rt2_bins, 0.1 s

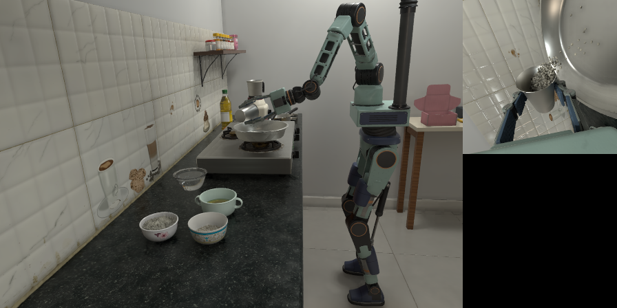R 575 381 260, 95 1 -31, -31 5 -95, 61. Base. Camera 330 1712 501, 22 -93 -29, -97 -22 -6

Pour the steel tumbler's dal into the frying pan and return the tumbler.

0 128 126 129 140 126 124 178 128 128 128
